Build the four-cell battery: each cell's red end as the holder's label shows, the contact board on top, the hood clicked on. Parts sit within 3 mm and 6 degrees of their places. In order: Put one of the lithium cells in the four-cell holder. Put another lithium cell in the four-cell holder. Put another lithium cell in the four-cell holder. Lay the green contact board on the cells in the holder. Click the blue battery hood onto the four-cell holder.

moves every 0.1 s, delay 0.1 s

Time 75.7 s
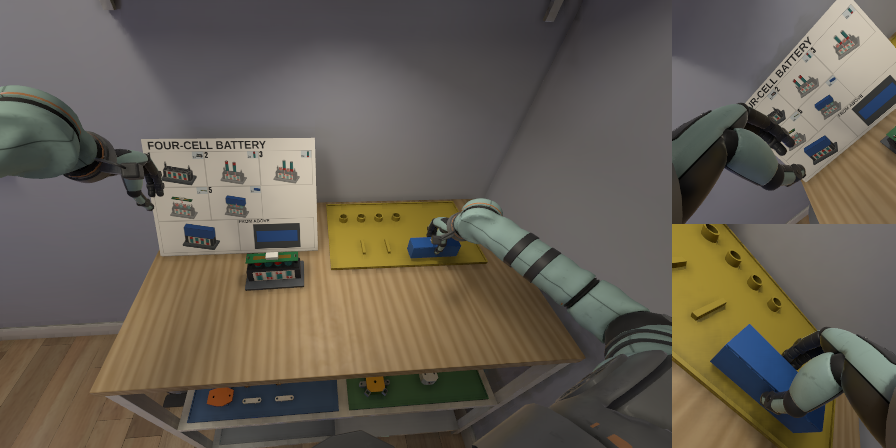C544 R572637378500600500492500600030t512518604i517561605m503562605e613590291 L426580346501600505510505401022t512478604i518443605m503443606e392529255 E474540

R478456495
R466461493
R457472491
R451483490e480506523
R448492489e473512523
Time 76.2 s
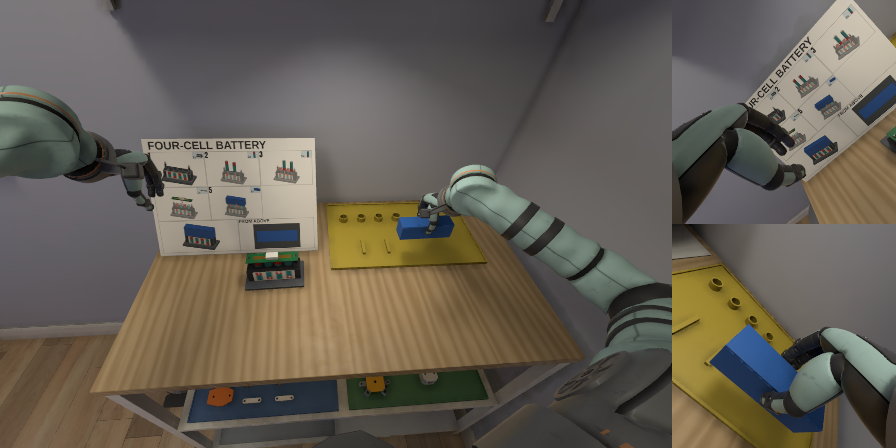C544 R556618375500600500492500600030t512518604i518561605m503561605e609586301 L426580346501600505510505401022t512478604i518443605m503443606e392529255 E474540

R447496489e470514523
R447497489
R446498489
R446497489
R447498488
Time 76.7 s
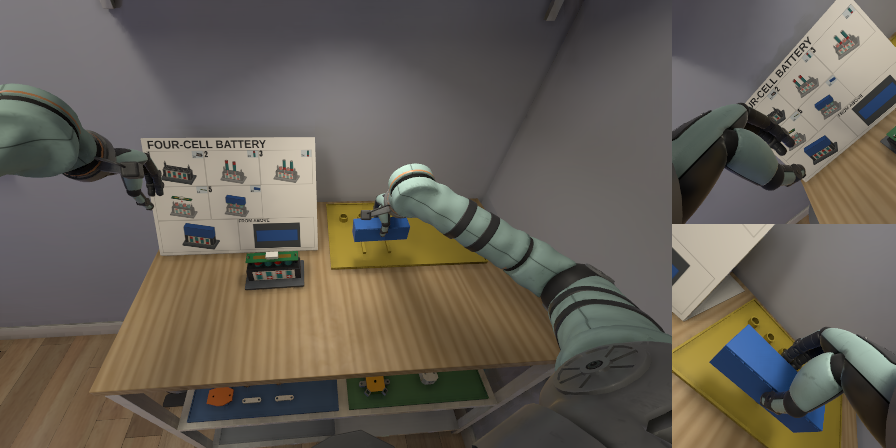C544 R526617369500600500492500600030t512518604i518561605m503562605e590593313 L426580346501600505510505401022t512478604i518443605m503443606e392529255 E474540

R447498488500499500500
R447497489
R447497489
R447498489
R448498489
